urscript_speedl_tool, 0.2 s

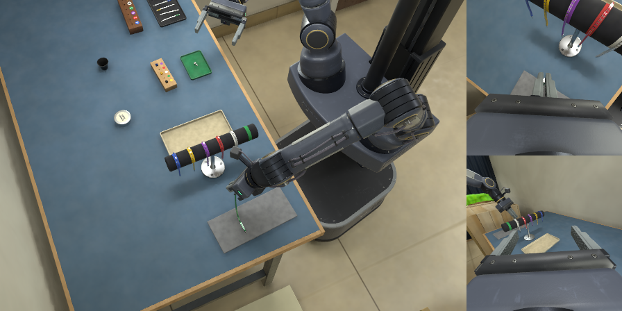R -27 1169 1025, -36 7 -93, -93 -4 35, 110. L 25 1277 567, -47 87 16, 57 16 81, 4. Camera 1402, 2 89 46, 100 -2 0

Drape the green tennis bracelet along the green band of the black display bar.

speedl(in_tool([0.000, 0.000, 0.000, 0.00, 0.00, 0.00]), a=5) # right
rq_move(0) # right
speedl(in_tool([0.069, -0.010, -0.175, 0.26, -0.21, 0.34]), a=5) # left
rq_move(241) # left
